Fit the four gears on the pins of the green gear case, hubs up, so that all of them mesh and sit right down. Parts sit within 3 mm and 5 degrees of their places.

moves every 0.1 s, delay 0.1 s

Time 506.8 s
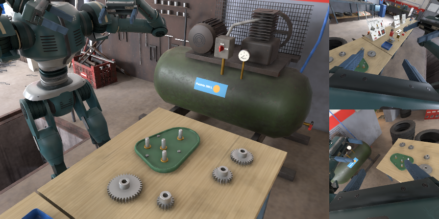C530 R424553478584551518515511402110e348581429 L456557513489536407401500512110e494585613

hold
B501500496
B504501485
B509502471
B513503457
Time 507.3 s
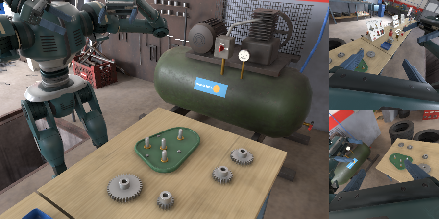C530 R423552477584551517513511401110e346581429 L456557512487536408401500514110e496585610

B516504446
B518504436
B520504431
B521504429
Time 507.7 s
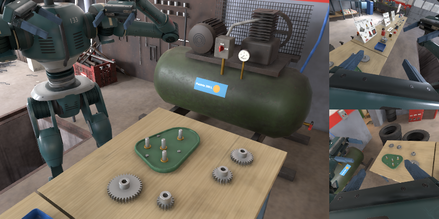C530 R414552464586551501494511401110e332581431 L453557492470536412405500532110e509585586

B521505429
B520504433
B518504439
B515503449
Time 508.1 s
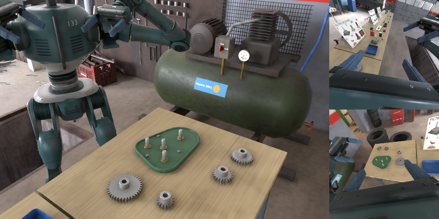C530 R402553452584551482473511404110e314581437 L446557471452536420414500552110e520585550

B511503461
B507502474
B503501488
hold
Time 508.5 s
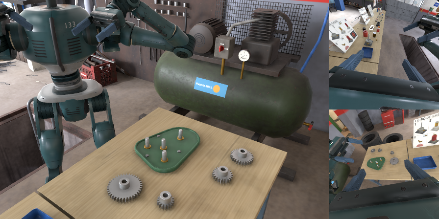C530 R394553447582551474463511408110e304581443 L440557461444536426420500561110e523585529

hold
L502506497501499500460 B500500499
L504513491503497499460
L508523484505494499460
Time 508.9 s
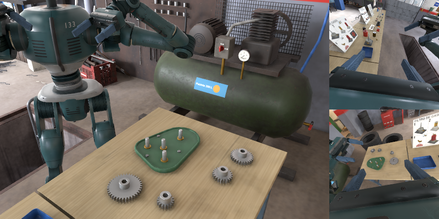C530 R394553447582551473463511408110e303581443 L441559460444537426420499560099e523585528

L512532478507491498467
L514541474509490498500
L514544473509489498500
L515546473510488497500
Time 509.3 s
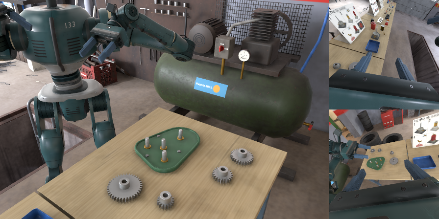C530 R394553447582551473463511408110e303581443 L446574450455547424413495548063e522589528

L516545473510488497500
L515545472510488498500
L515545472510488498500
L515544473510488497500
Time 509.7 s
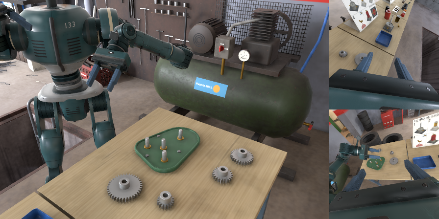C530 R394553447582551473463511408110e303581443 L453594438471560426405493531062e519595523

L516545473510488497500
L516544473509489497500
L515544473509489497500
L515544473510488498500
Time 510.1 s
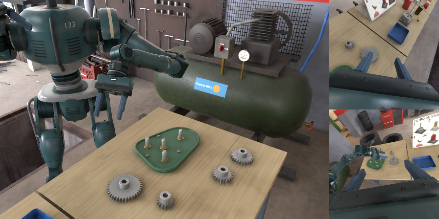C530 R394553447582551473463511408110e303581443 L460615427486572432401494513062e514602517

L515544473510488498500
L515544473509488497500
L515544474509488497500
L513541476509490498500
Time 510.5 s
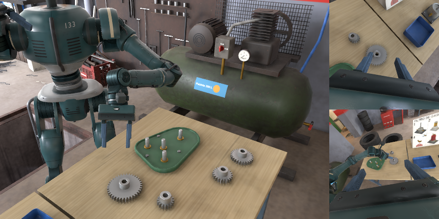C530 R394553447582551473463511408110e303581443 L466635415500582443400497495062e507608508

L511537480507491498500
L508529487504494499500
L503520494502497500500
L501513498
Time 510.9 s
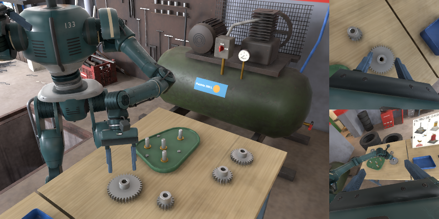C530 R394553447582551473463511408110e303581443 L470650408508587451401500483062e500612501

L500509499
L500505499
hold
hold
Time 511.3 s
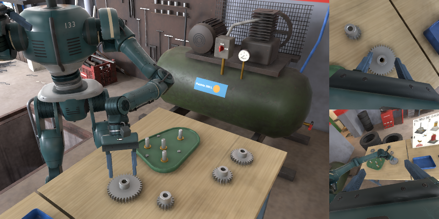C530 R394553447582551473463511408110e303581443 L470654408508587452401500483062e499613501

hold
hold
hold
L501499500
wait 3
L500505501
L501511502500500500487
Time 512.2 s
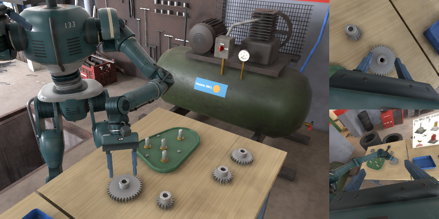C530 R394553447582551473463511408110e303581443 L471653408508587452401500483062e499613501

L501518502
L501522501
L500519501
L500514500
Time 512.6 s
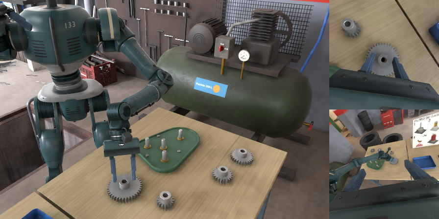C530 R394553447582551473463511408110e303581443 L471660409508587452401500483049e498616503

hold
L499502500
hold
L500500500500501500460
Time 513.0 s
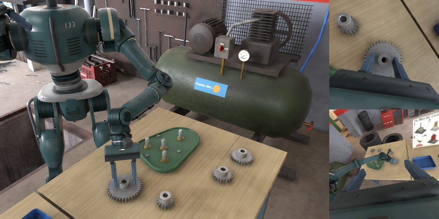C530 R394553447582551473463511408110e303581443 L471664409509587452401500483049e498617503

L500500500500501500460
L500500500500500500460
L500500500500500500465
hold
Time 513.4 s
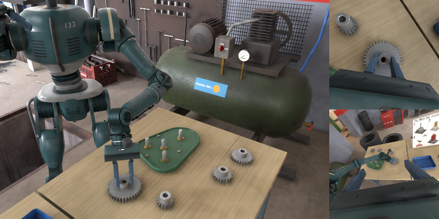C530 R394553447582551473463511408110e303581443 L471664409508587452401500484033e498617503

hold
L501496500
L501487500
L501474501
L501460502
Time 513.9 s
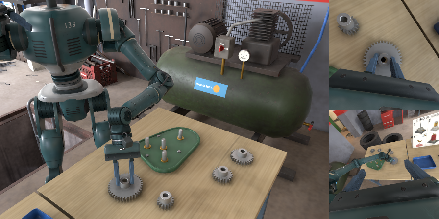C530 R394553447582551473463511408110e303581443 L471662409508588453401500484033e498616503

L504457507
L507465511
L507478510
hold
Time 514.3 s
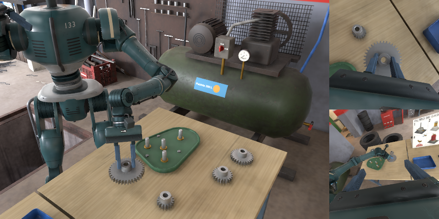C530 R394553447582551473463511408110e303581443 L473648412508588452401500484033e502611504

L500495501
hold
hold
L500496501
L501496502499499500500
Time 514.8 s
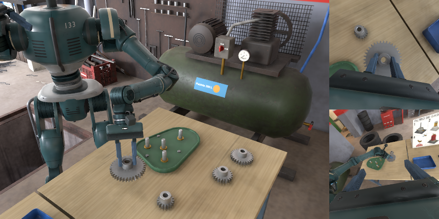C530 R394553447582551473463511408110e303581443 L474647413508587452401500484033e503611505

L504496506499498500500
L508496513499497500500
L517496524499495500500
L524496533500492500500
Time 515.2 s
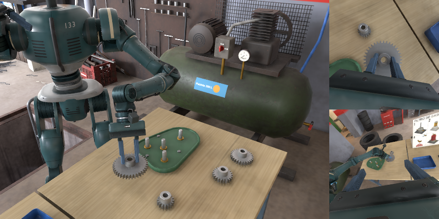C530 R394553447582551473463511408110e303581443 L477646417509587452402500480033e505611507

L529496540500490500500
L531496544500490500500
L533496545500490500500
L532496544500489500500e520475543
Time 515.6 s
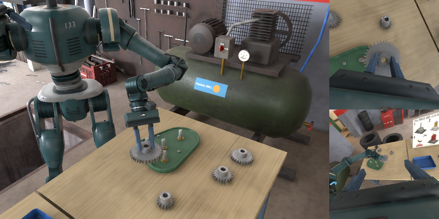C530 R394553447582551474463511408110e303581443 L489646434516587454406500466033e514607523

L532496544500489500500e518469543
L532496544500489500500e515464543
L532496545500489500500e512456542
L532496545500489499500
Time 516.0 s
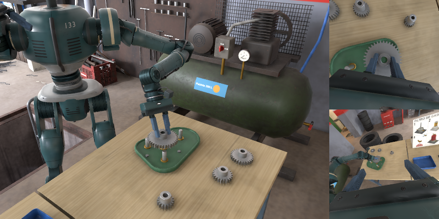C530 R394553447582551474463511408110e303581443 L502645451523587456412499453033e522595543

L531496544500489499500
L529497541500490500500
L522502532501493500500
L514507521501495500500
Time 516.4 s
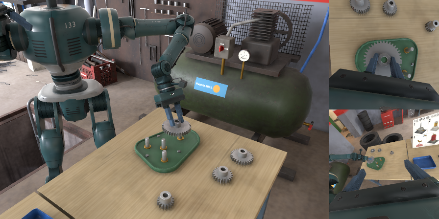C530 R394553447582551473463511408110e303581443 L517645472530587461421500438033e524571558

L506508509
L501506503
L499502501
hold
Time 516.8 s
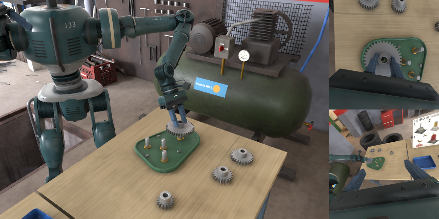C530 R394553447582551473463511408110e303581443 L519649475531587462423500436033e523567560

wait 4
L499496500
hold
hold
hold
L499499500
L498502500
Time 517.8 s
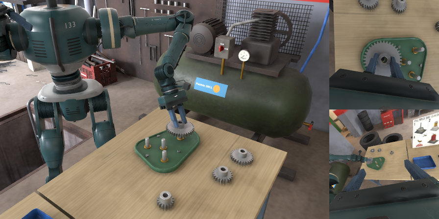C530 R394553447582551473463511408110e303581443 L519649475531587462423500436033e523567560

L499505500
L499509500
L499515500
L499522500
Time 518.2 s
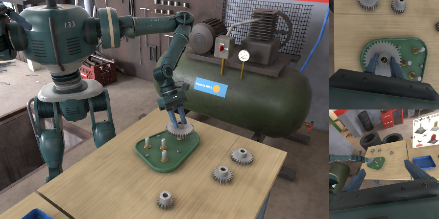C530 R393552448582551473463511408110e303581443 L519650475533586462423501436033e523569559

L499525501
L499529501
L499533501
L499536501
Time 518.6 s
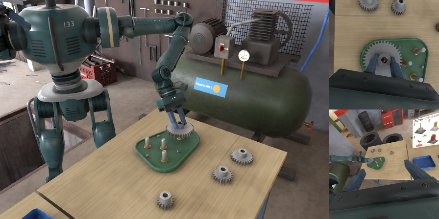C530 R393552448582550473463511408110e303581443 L519651475536584460423503436033e523570559

R506501496 L503501498500500500500
hold
hold
R497498502
